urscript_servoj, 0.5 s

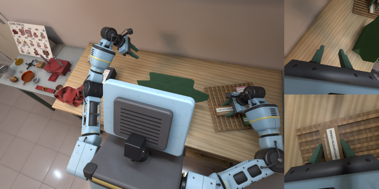R joints 116 57 -79 79 -71 95 -88, 547 -358 33, -14 36 -92, 93 36 0, 57. L joints 129 23 -51 44 -91 101 -45, 691 214 251, 19 -52 -83, -94 -34 0, 46. Torso joints 334. Base. Camera 68 -144 1034, 41 27 -87, 30 -94 -15
servoj([2.0239, 0.9999, -1.3812, 1.3767, -1.2426, 1.6534, -1.5344]) # right
rq_move(123) # right
servoj([2.2470, 0.4056, -0.8824, 0.7636, -1.5904, 1.7613, -0.7937]) # left
rq_move(149) # left
set_torso([0.334])
set_base([0.000, 0.000, 0.0000])

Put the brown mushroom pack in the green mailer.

servoj([2.0770, 1.0048, -1.3518, 1.4043, -1.2221, 1.7143, -1.4735]) # right
rq_move(148) # right
servoj([2.2464, 0.4069, -0.8820, 0.7661, -1.5899, 1.7615, -0.7926]) # left
